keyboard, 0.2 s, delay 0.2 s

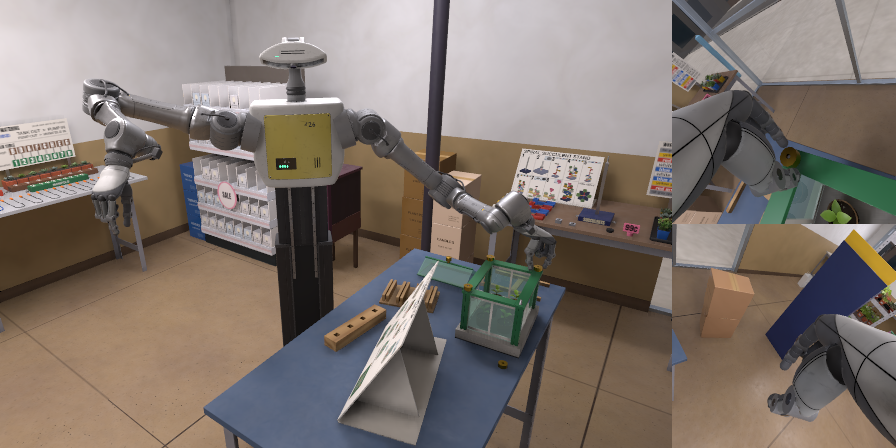R -547 411 1049, 0 100 0, -12 0 -99, 21, tips 14 24 134, 17 77 136, 7 47 80, -11 43 71. L 630 666 1283, 0 100 -1, -97 0 -23, 19, tips 15 -26 134, 16 -75 136, 7 -47 80, -11 -44 71. Base. Camera 851, -1 37 93, 100 2 0

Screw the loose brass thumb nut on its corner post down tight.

R> x1 L> f1 x10 thumb -1 -2 0 index 0 4 0
